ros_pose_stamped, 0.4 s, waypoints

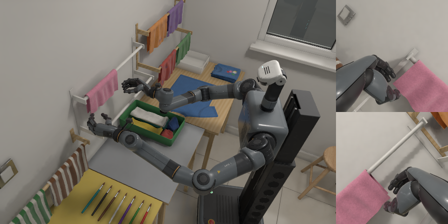R 763 -98 411, 91 41 -10, 42 -90 11, 30, tips 17 23 124, 26 70 125, 6 70 125, -15 70 121. L 839 140 415, 51 -86 -9, -86 -50 -10, 30, tips 17 -24 124, 26 -70 125, 6 -70 124, -15 -70 121. Base. Camera 465 1039 1346, 4 -73 -68, -99 -12 7
right_pose: {position: {x: 0.7632, y: -0.0978, z: 0.4111}, orientation: {x: -0.714, y: -0.195, z: -0.664, w: 0.108}}
right_gripper: {position: 0.0302}
right_thumb: {thumb_x: 0.0166, thumb_y: 0.0233, thumb_z: 0.1238}
right_index: {index_x: 0.0256, index_y: 0.0699, index_z: 0.1247}
right_middle: {middle_x: 0.0056, middle_y: 0.0701, middle_z: 0.1246}
right_ring: {ring_x: -0.0146, ring_y: 0.0700, ring_z: 0.1213}
left_pose: {position: {x: 0.8387, y: 0.1404, z: 0.4152}, orientation: {x: 0.621, y: -0.397, z: 0.603, w: 0.304}}
left_gripper: {position: 0.0299}
left_thumb: {thumb_x: 0.0167, thumb_y: -0.0236, thumb_z: 0.1237}
left_index: {index_x: 0.0256, index_y: -0.0700, index_z: 0.1246}
left_middle: {middle_x: 0.0056, middle_y: -0.0700, middle_z: 0.1244}
left_ring: {ring_x: -0.0147, ring_y: -0.0704, ring_z: 0.1213}
base: {forward: 0.0000, left: 0.0000, turn_left: 0.000}

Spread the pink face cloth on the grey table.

right_pose: {position: {x: 0.8011, y: -0.1078, z: 0.4094}, orientation: {x: -0.713, y: -0.195, z: -0.664, w: 0.108}}
right_gripper: {position: 0.0299}
right_thumb: {thumb_x: 0.0165, thumb_y: 0.0235, thumb_z: 0.1238}
right_index: {index_x: 0.0257, index_y: 0.0698, index_z: 0.1247}
right_middle: {middle_x: 0.0056, middle_y: 0.0699, middle_z: 0.1246}
right_ring: {ring_x: -0.0147, ring_y: 0.0698, ring_z: 0.1213}
left_pose: {position: {x: 0.8767, y: 0.1272, z: 0.4144}, orientation: {x: 0.622, y: -0.396, z: 0.604, w: 0.301}}
left_gripper: {position: 0.0287}
left_thumb: {thumb_x: 0.0167, thumb_y: -0.0241, thumb_z: 0.1237}
left_index: {index_x: 0.0256, index_y: -0.0690, index_z: 0.1246}
left_middle: {middle_x: 0.0056, middle_y: -0.0689, middle_z: 0.1244}
left_ring: {ring_x: -0.0148, ring_y: -0.0702, ring_z: 0.1214}
base: {forward: 0.0000, left: 0.0002, turn_left: 0.000}
